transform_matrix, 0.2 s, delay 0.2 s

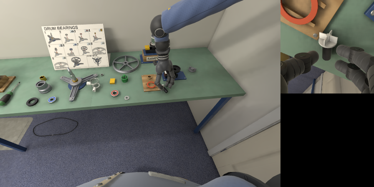R 658 -164 44, -26 -17 -95, 57 -82 -1, 30, tips 0 -27 177, 15 25 178, -15 25 178. Base. Camera 134 -5 606, 64 0 -77, 0 -100 0
matrix: 0.779 0.568 -0.264 0.658 0.542 -0.823 -0.171 -0.164 -0.315 -0.010 -0.949 0.044; gripper: 0.030; thumb: 0.000 -0.027 0.177; index: 0.015 0.025 0.178; middle: -0.015 0.025 0.178
base: 0.000 0.000 0.000

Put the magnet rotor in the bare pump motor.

matrix: 0.774 0.565 -0.286 0.656 0.533 -0.825 -0.189 -0.165 -0.343 -0.006 -0.939 0.026; gripper: 0.026; thumb: 0.000 -0.026 0.177; index: 0.015 0.024 0.178; middle: -0.015 0.024 0.178
